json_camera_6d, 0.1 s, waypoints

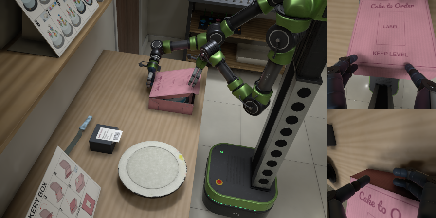R -87 -131 1832, -22 95 23, 5 -22 97, 44, tips 0 -31 130, 12 31 131, -12 30 131. L 165 -171 1739, -35 72 60, 19 -57 80, 106, tips 0 62 146, 12 -61 146, -12 -61 147. Base. Camera 1221, 5 -74 -68
{"right": {"position": [-0.087, -0.131, 1.832], "rotation": [-0.973, -0.229, 0.002, 0.053, -0.220, 0.974], "gripper": 0.044, "thumb": [0.000, -0.031, 0.130], "index": [0.012, 0.031, 0.131], "middle": [-0.012, 0.030, 0.131]}, "left": {"position": [0.165, -0.171, 1.739], "rotation": [-0.918, -0.393, -0.058, 0.192, -0.566, 0.802], "gripper": 0.106, "thumb": [0.000, 0.062, 0.146], "index": [0.012, -0.061, 0.146], "middle": [-0.012, -0.061, 0.147]}, "base": [0.000, 0.000, 0.000]}

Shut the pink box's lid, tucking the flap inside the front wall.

{"right": {"position": [-0.087, -0.131, 1.832], "rotation": [-0.973, -0.229, 0.002, 0.053, -0.219, 0.974], "gripper": 0.044, "thumb": [0.000, -0.031, 0.129], "index": [0.012, 0.030, 0.131], "middle": [-0.012, 0.031, 0.131]}, "left": {"position": [0.177, -0.176, 1.751], "rotation": [-0.977, -0.146, -0.156, -0.026, -0.642, 0.766], "gripper": 0.105, "thumb": [0.000, 0.062, 0.145], "index": [0.012, -0.060, 0.146], "middle": [-0.012, -0.060, 0.146]}, "base": [0.000, 0.000, 0.000]}
